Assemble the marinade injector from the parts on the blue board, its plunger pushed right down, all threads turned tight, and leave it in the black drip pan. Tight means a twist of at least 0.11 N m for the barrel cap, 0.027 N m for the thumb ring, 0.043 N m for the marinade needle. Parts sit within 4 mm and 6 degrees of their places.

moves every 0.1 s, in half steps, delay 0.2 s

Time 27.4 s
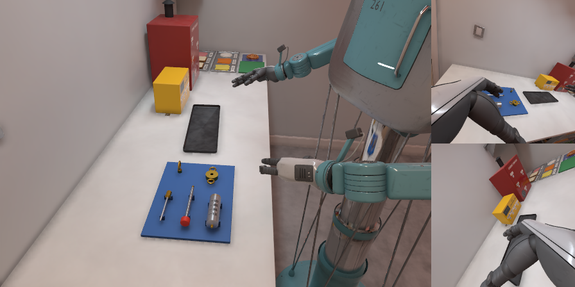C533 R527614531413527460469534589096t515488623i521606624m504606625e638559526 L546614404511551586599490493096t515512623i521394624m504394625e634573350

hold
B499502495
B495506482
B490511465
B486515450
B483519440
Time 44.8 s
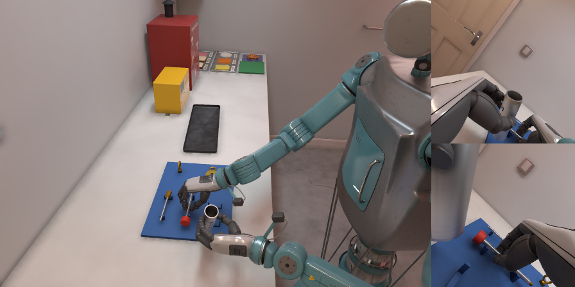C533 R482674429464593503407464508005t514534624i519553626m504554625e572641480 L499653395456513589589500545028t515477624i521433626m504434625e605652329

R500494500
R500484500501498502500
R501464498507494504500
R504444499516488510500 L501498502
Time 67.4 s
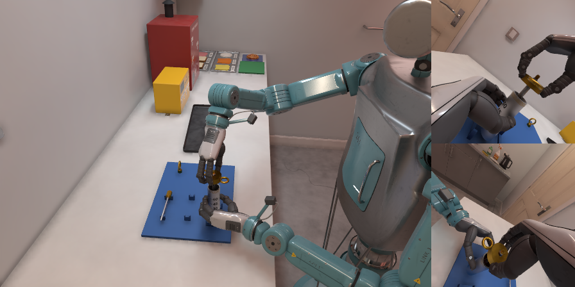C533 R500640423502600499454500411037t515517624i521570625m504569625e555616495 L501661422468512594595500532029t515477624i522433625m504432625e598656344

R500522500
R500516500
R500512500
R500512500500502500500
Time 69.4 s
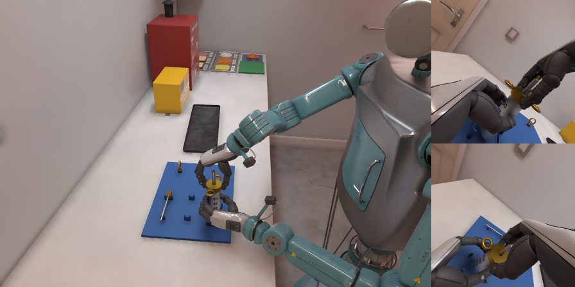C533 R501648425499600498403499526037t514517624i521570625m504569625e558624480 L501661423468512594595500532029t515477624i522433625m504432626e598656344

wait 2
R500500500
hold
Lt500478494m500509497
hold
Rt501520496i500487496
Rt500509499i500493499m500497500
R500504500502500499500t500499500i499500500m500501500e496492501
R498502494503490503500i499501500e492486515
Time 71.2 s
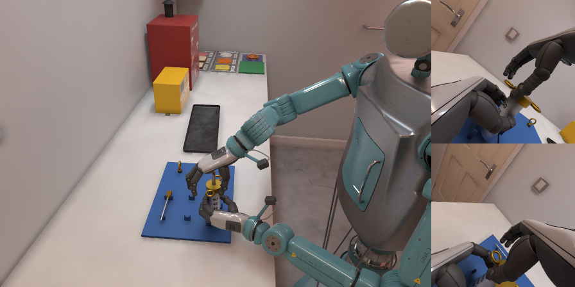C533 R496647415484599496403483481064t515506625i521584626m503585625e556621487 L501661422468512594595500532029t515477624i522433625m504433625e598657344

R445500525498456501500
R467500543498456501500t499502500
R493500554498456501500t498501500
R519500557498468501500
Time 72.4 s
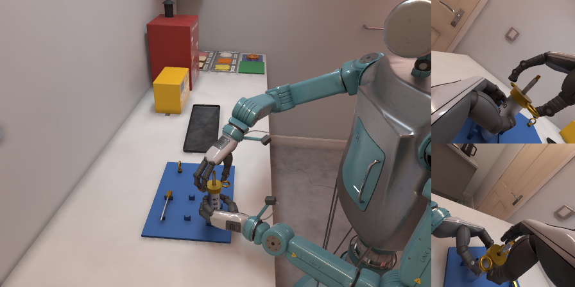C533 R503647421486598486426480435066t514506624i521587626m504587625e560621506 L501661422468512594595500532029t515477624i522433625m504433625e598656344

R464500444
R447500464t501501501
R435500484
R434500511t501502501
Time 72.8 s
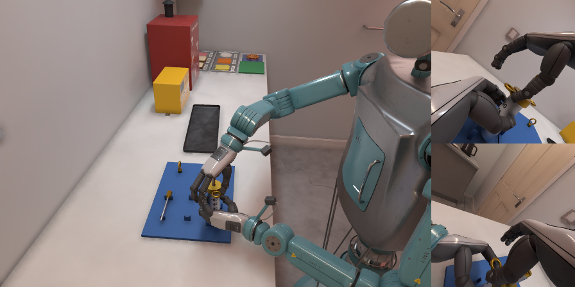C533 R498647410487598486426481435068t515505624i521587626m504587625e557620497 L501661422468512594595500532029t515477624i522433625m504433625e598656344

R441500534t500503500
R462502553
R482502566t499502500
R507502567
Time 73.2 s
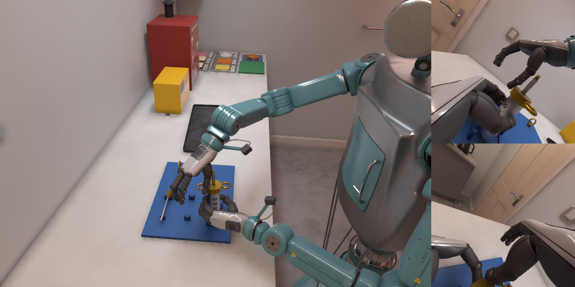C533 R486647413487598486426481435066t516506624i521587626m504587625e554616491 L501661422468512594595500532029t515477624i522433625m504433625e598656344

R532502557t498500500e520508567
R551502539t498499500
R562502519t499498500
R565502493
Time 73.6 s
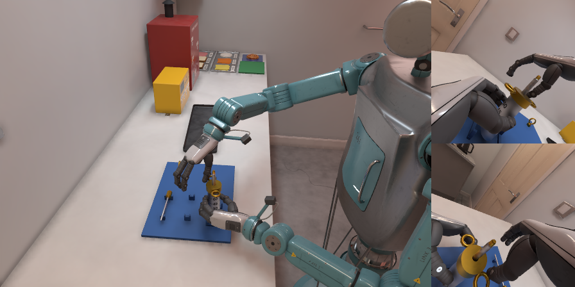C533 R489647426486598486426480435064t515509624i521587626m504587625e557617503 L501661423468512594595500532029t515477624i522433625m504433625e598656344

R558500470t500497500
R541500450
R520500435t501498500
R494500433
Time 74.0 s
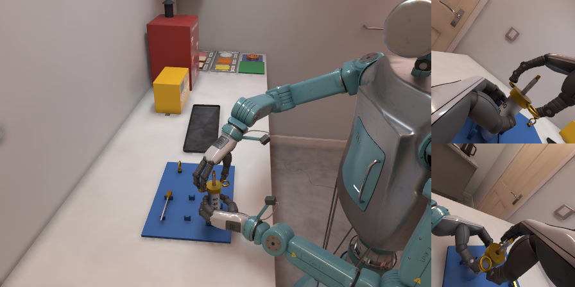C533 R502647422486598486426480435066t514506624i521587626m504587625e560621507 L501661422468512594595500532029t515477624i522433625m504433625e598656344

R470498440t502500500
R452498458t502501500
R439500477
R434500503t501502500
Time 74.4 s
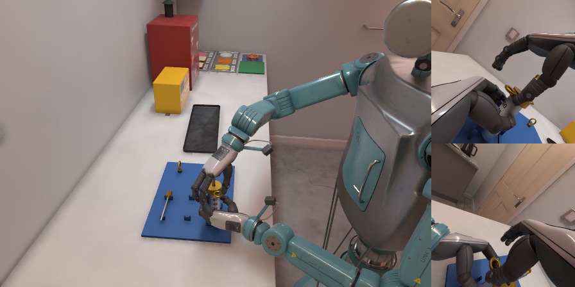C533 R498647410487598486426481435068t515504624i521587626m504587625e556619494 L501661422468512594595500532029t515477624i522433625m504433625e598656344

R437502527t500503500
R454502549t499503500
R475502564
R501502566t498501500
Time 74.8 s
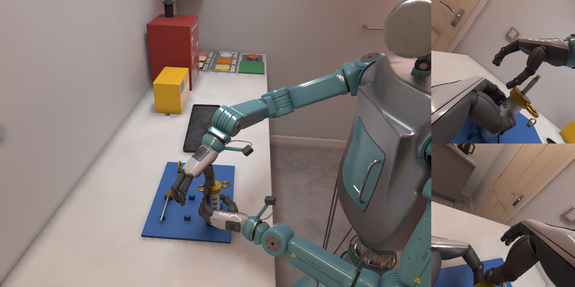C533 R486647412487598486426481435067t517506624i521587626m504587625e554616491 L501661422468512594595500532029t515477624i522433625m504433625e598656344

R525502561
R545502545t498499500
R560502526
R561502502
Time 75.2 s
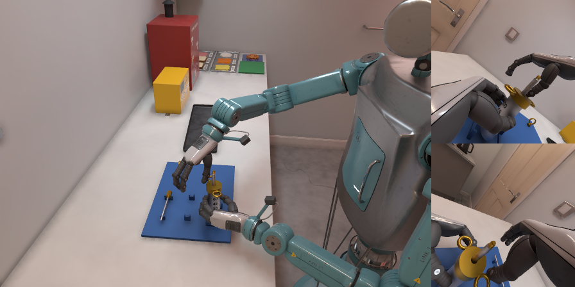C533 R488647426486598486426480435064t515508624i521587626m504587625e557618501 L501661423468512594595500532029t515477624i522433625m504433625e598656344

R554500484t500498500
R539500476
R524500476t501498500
R510500484500490500500
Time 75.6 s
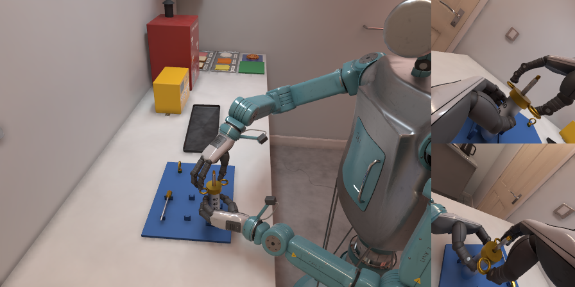C533 R500647426486598486426480435065t514507624i521587626m504587625e561621508 L501661422468512594595500532029t515477624i522433625m504433625e598656344

R503502495500472500500
R495502506500450500500t502500500
R492502509500434500500t501500500
R492500507498434501500
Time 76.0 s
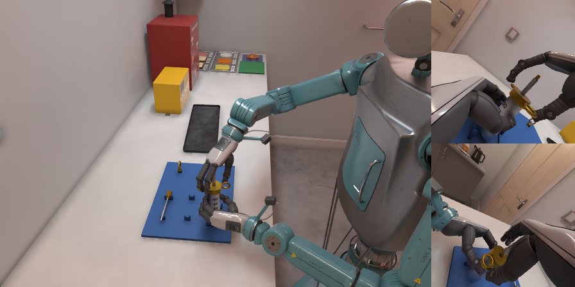C533 R502647423489598484436481425067t515506624i521587626m504587625e561621508 L501661422468512594595500532029t515477624i522433625m504433625e598656344

R495500504498444501500
R498498501498464501500
R498498501
R500500500500496500500
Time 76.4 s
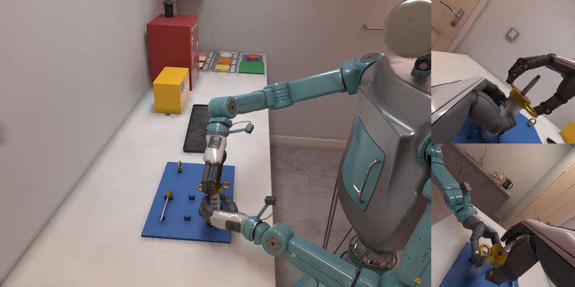C533 R501647424496598480473480406066t515506624i521587626m504587625e558617507 L501661422468512594595500532029t515477624i522433625m504433625e598656344

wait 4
R498502501
hold
R498502501
hold
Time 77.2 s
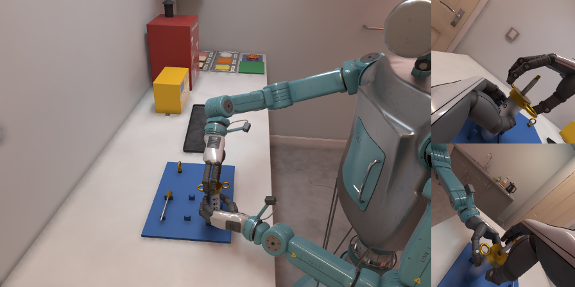C533 R501648424497598480477480405066t515506624i521587626m504587625e557616505 L501661422468512594595500532029t515477624i522433625m504433625e598656344

hold
Ri501501500m500499500
R499502498506498498500t500505500i501497500m500495500
R499502498512496498500
R498504494518494497500t500505500i500497500m500495500
R500506492522492496500t500504500i500496500m500495500
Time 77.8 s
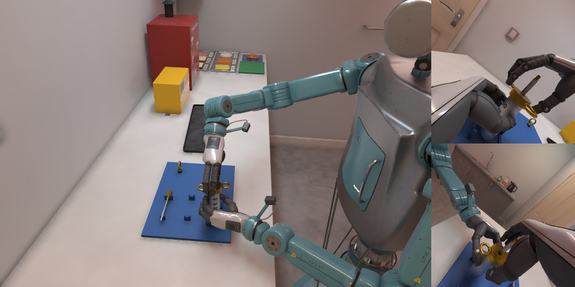C533 R501648424498598483478482404062t515508624i521586626m504584625e557616504 L501661422468512594595500532029t515477624i522433625m504433625e598656344

R500504492522492496500t500504500i500496500m500495500
R498504494518494497500t500504500i500496500m500495500
R499502496512496498500t500504500i500495500m500495500
Rt500504500i500495500m500495500
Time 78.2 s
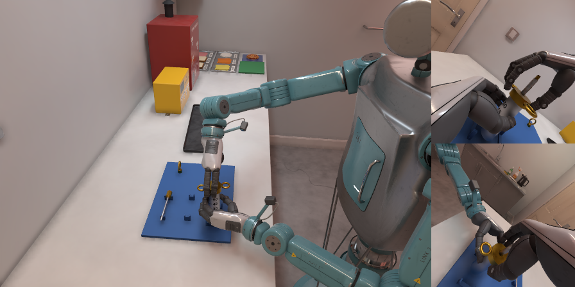C533 R501649423501600498483499401050t516514624i521581626m504577625e553610497 L501661422468512594595500532029t515477624i522433625m504433625e598656344

Rt499504500i500495500m500495500 Li498515495m501510496
Rt500504500i500494500m500495500
Rt500499500i500494500m500495500
Ri500494500m499500500
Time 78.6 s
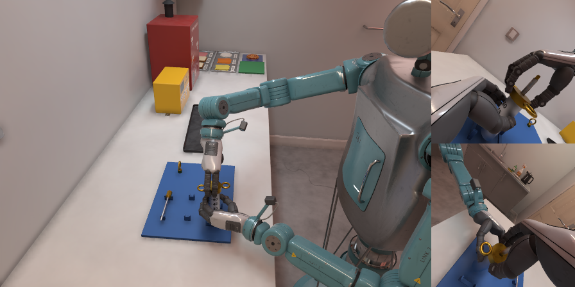C533 R501649423501600501484501401042t515517625i521575626m504572625e552609496 L501661422468512594595500532029t515477624i521433625m505433625e598656344

Rt500504499i500498499m500499499
Rt500511499i500496499m500498499
Rt501516498i499493498m500496499
Rt501511498i499493498
hold
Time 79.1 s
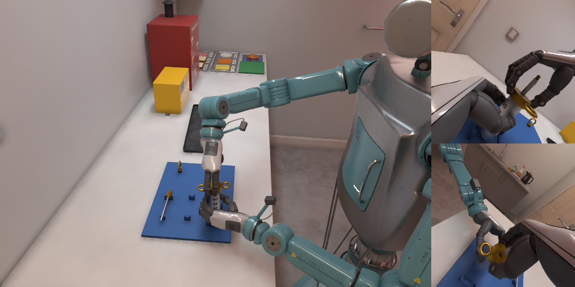C533 R501649423501600501484501401039t515517624i522572626m504571625e552609496 L501661422468512594595501532029t515477624i520433625m505433625e598656344

Ri500493499
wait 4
R500498500
hold
hold
R499498498500512500500 Li500514496m500509497
R499498498500524500500
R498498501500540500500
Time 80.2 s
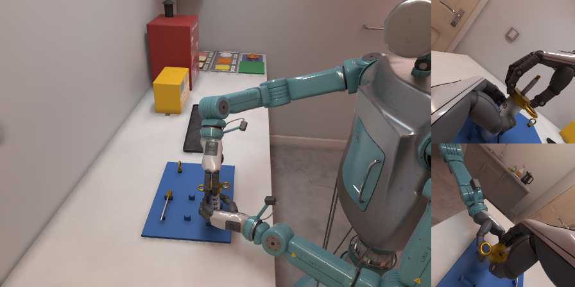C533 R501649423501600501484501401038t515518624i521572626m504571625e552609496 L501661422468512594595500532029t515477624i520433625m505433625e598656344

R498500501500552500500
R498500501500556500500
R498498501500556500500
R498498501500550500500
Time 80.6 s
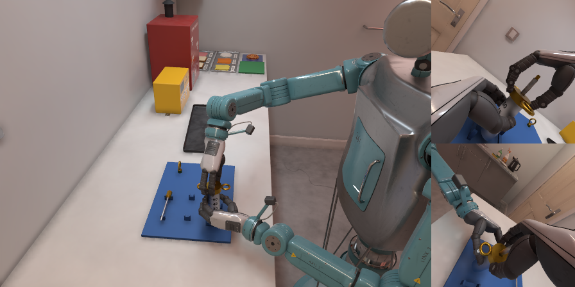C533 R501649423501600501453501412038t515518624i521571626m504571625e554611501 L501661422468512594595500532029t515477624i521433625m505433625e598656344

R498498501500544500500t502511499
R498498501500542500500t503513498i499493498m500495498
R498498499500540500500t504514498i499492498
R498500499500536500500t505515498i499491498
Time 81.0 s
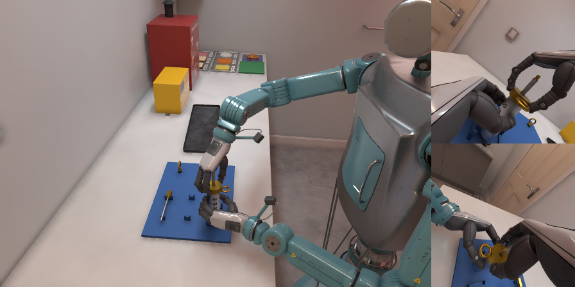C533 R501649423501600500426501433038t513518624i522571626m504571625e554612501 L501661422468512594595500532029t515477624i521433625m505433625e598656344

R500498500500530500500t506515498
R500498500502520499500
R500500500502510499500
hold
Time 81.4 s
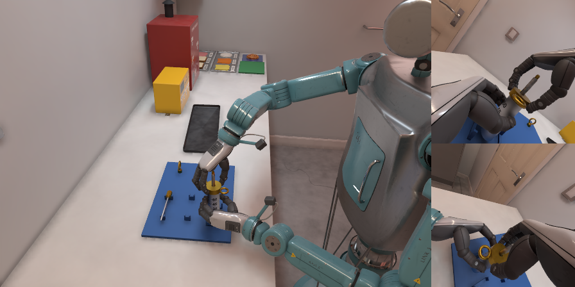C533 R501649423501600500413501451038t512518624i522571625m504570625e554613500 L501661422469512594595500532029t515477624i521433625m505432626e598656343

R500500500500502500500
Rt507515498
hold
Rt506512499i499494499m500496499
R498498501500496500500t502504500i500498500m500499500
R498498501500492500500t500499500i500501500m500501500
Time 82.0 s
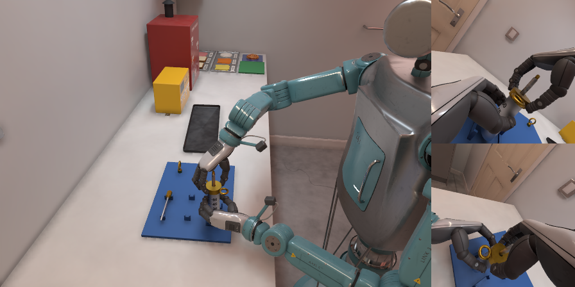C533 R501649423502600500411502455038t513518624i522571625m504570625e554613499 L501661422469512594595500531029t515477624i521433625m505432626e598656343

R500490500500484500500t500499500i500501500m500501500e497488509
R500478500500480500500t500498500i500502500m500502500e495480510
R500456500500482500500t500498500i500502500m500503500
R497436503500490500500t501495500i500507500m500507500
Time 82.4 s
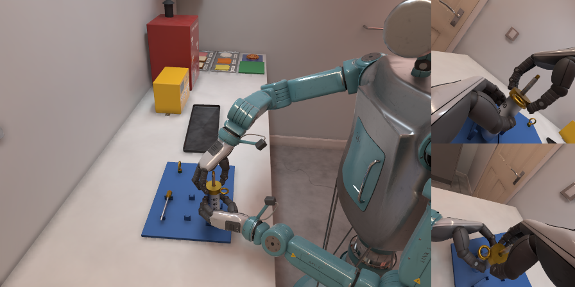C533 R501648423501600500414501449041t512516624i522572626m504571625e554612500 L501661422469512594595500532029t515477624i521433625m505433625e598656343

R490430516500500500500t502498500
R479436535500510500500t502500500i499504500
R466458562500522500500
R456480582500532500500t501501500
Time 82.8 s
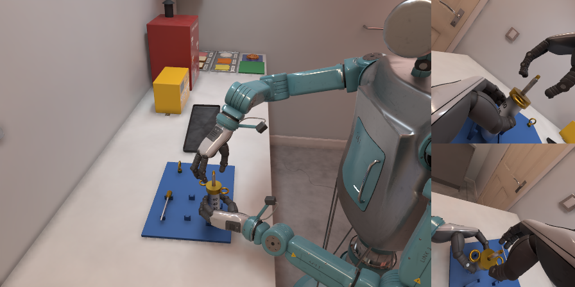C533 R499634425501600500418501443051t514513624i522579626m504578625e552604502 L501661422468512594595500532029t515477624i521433625m505433625e598656344

R449494595500536500500
R446500600500538500500
R448512597501536502500e513494536
R452526592501534502500
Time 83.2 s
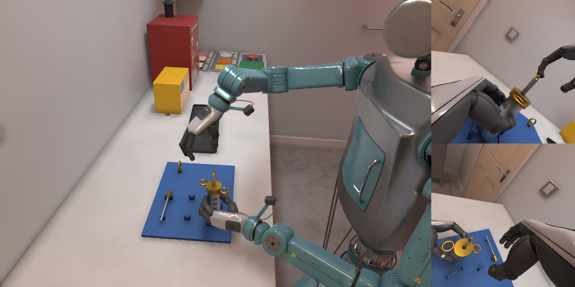C533 R491630441501600500408501460050t514514624i521579626m504579625e553602508 L501661422468512594595500532029t515477624i521433625m505433625e598656344

R458548582501530502500
R461570572500526500500
R462582568500526500500
R465586565502524501500
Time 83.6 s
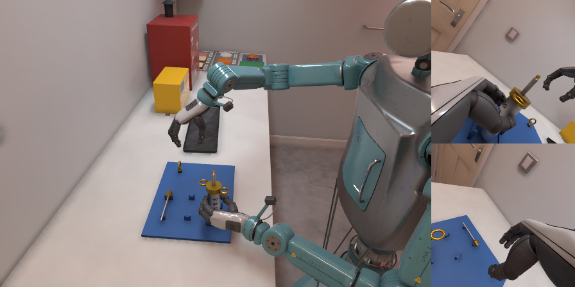C533 R481635460500600500401500484050t515514624i521579626m504579625e556603514 L501661422468512594595500532029t515477624i521433625m505433625e598656344

R470582559502522501500
R472574552501520502500
R478554538501514502500
R487534525501510502500
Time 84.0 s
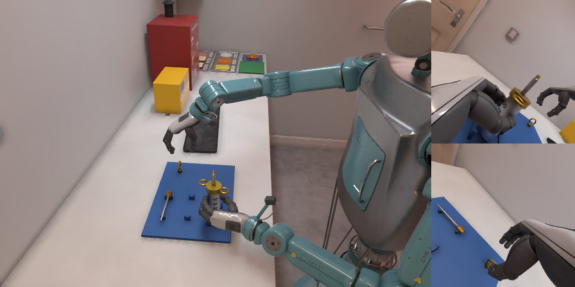C533 R473653474501600500400501502050t515514624i521579626m504579625e558610514 L501661422468512594595500532029t515477624i521433625m505433625e598656344

R493516512
hold
hold
hold
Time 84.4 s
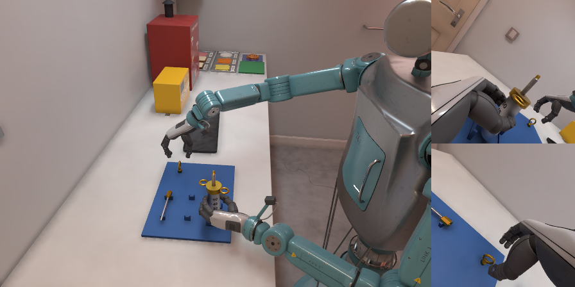C533 R470661480500600500401500510050t515514624i521579626m504579625e559613513 L501661422468512594595500532029t515477624i521433625m505433625e598656344

R499512498t501505500i500495500m500495500
R499526498499498498500
R499546498t500505500i500494500m500495500
R498556499500498500500t500504500i500494500m500495500e502516491
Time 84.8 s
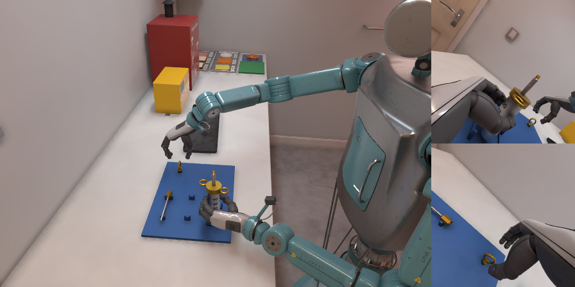C533 R470663480500600500401500510045t515516624i521577626m504576625e559613513 L501661422468512594595500532029t515477624i521433625m505433625e598656344

R499556498t500504500i500494500m500495500e502516491
R500546500t500504500i500494500m500495500
R500534500t500504500i500494500m500495500
R500520500t500505500i500494500m500495500
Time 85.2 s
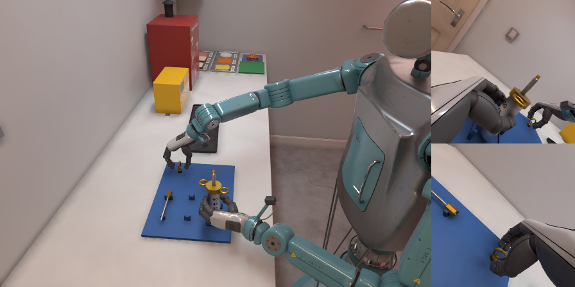C533 R470674480500600500400500509033t515521625i521569626m504570625e559616511 L501661422468512594595500532029t515477624i521433625m505433625e598657344

Rt500505500i500494500m500495500
R500504500t500505500i500493500m500495500
Rt500505500i500493500m500495500
Rt500505500i500493499m500495500
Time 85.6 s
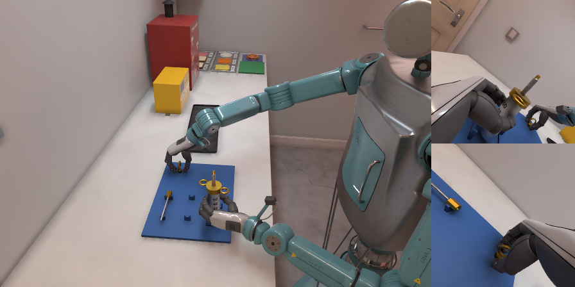C533 R470677480500600500400500509021t515527625i521562626m504564625e560618509 L501661422468512594595500532029t515477624i521433625m505433625e598657344

Rt500505500i500492499m500495500
Rt500506500i500493500m500495500
Rt500501500i500499500m500495500
Rm500494500
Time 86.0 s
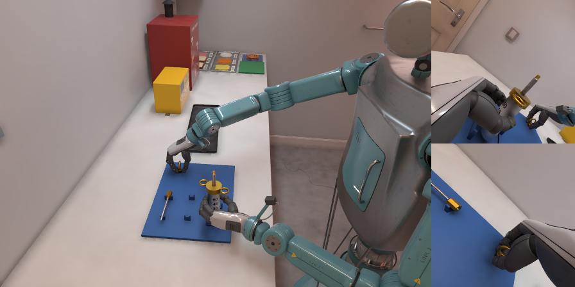C533 R470677480500600500400500509010t515531625i521555626m504557626e560618509 L501661422468512594595500532029t515477624i521433625m505433625e598657344

Rt500507498i499494498m501499499
Rt501513497i499490497m501499498
Rt501518495i499488496m501497498
Rm500495498
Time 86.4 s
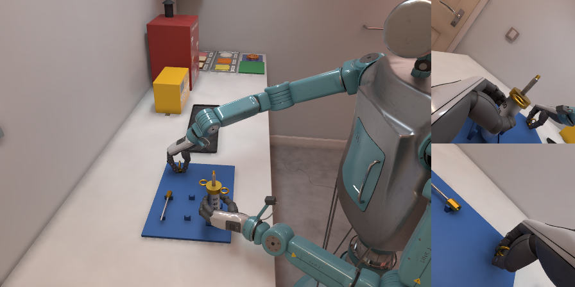C533 R470677480500600500400500509009t515531625i521554626m504555626e560618509 L501661422468512594595500532029t515477624i521433625m505433625e598657344

hold
Rt502515495m500495497
hold
hold
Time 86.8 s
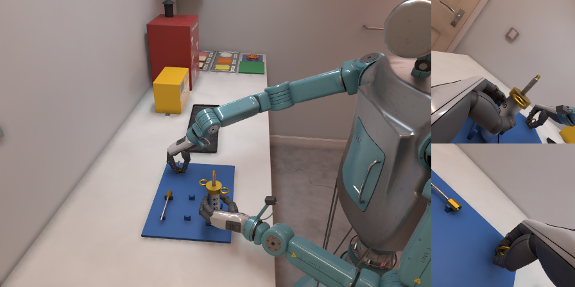C533 R470677479500600500400500509007t515533625i521553626m504556626e560618509 L501661422468512594595500532029t515477624i521433625m505433625e598657344

R501498502
R500488500
R504468493500496500500
R511450482500492500500
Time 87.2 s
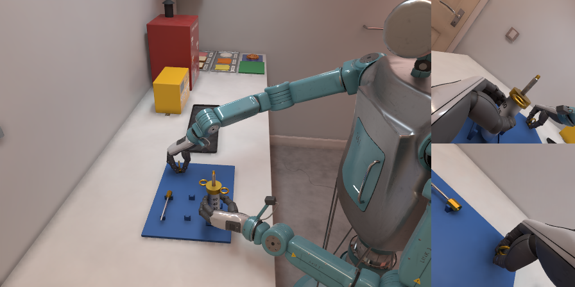C533 R470677480500600500400500509006t515533625i521553626m504556625e560618509 L501661422468512594595500532029t515477624i521433625m505433625e598657344

R519434465500486500500
R525422451499480498500
R530416441499478498500
R532414438500476500500e490466509
